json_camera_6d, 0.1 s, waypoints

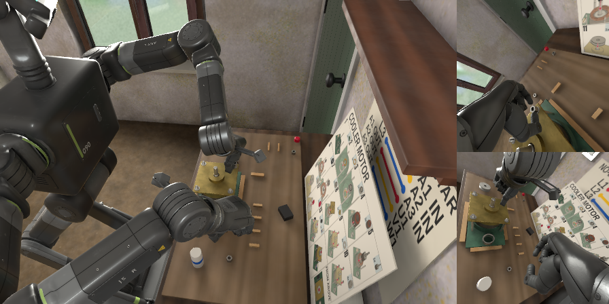R 0 175 649, 2 71 70, 75 -48 46, 9, tips 18 30 106, 18 64 108, 6 43 74, -10 40 66, -21 39 60. L 16 37 870, -7 67 74, -41 66 -64, 10, tips 17 -29 107, 18 -64 108, 6 -44 74, -10 -40 66, -21 -39 59. Base. Camera 744, -3 -71 -70
{"right": {"position": [0.000, 0.175, 0.649], "rotation": [-0.664, -0.512, 0.545, 0.747, -0.477, 0.462], "gripper": 0.009, "thumb": [0.018, 0.030, 0.106], "index": [0.018, 0.064, 0.108], "middle": [0.006, 0.043, 0.074], "ring": [-0.010, 0.040, 0.066], "little": [-0.021, 0.039, 0.060]}, "left": {"position": [0.016, 0.037, 0.870], "rotation": [0.911, 0.347, -0.223, -0.406, 0.656, -0.636], "gripper": 0.010, "thumb": [0.017, -0.029, 0.107], "index": [0.018, -0.064, 0.108], "middle": [0.006, -0.044, 0.074], "ring": [-0.010, -0.040, 0.066], "little": [-0.021, -0.039, 0.059]}, "base": [0.000, 0.000, 0.000]}

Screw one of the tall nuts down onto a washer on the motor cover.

{"right": {"position": [0.000, 0.175, 0.650], "rotation": [-0.663, -0.514, 0.545, 0.748, -0.479, 0.458], "gripper": 0.010, "thumb": [0.018, 0.029, 0.106], "index": [0.017, 0.064, 0.108], "middle": [0.006, 0.043, 0.073], "ring": [-0.010, 0.040, 0.066], "little": [-0.021, 0.039, 0.060]}, "left": {"position": [0.016, 0.038, 0.869], "rotation": [0.943, 0.289, -0.162, -0.322, 0.676, -0.662], "gripper": 0.009, "thumb": [0.017, -0.029, 0.107], "index": [0.017, -0.063, 0.108], "middle": [0.006, -0.044, 0.074], "ring": [-0.010, -0.040, 0.065], "little": [-0.022, -0.039, 0.060]}, "base": [0.000, 0.000, 0.000]}
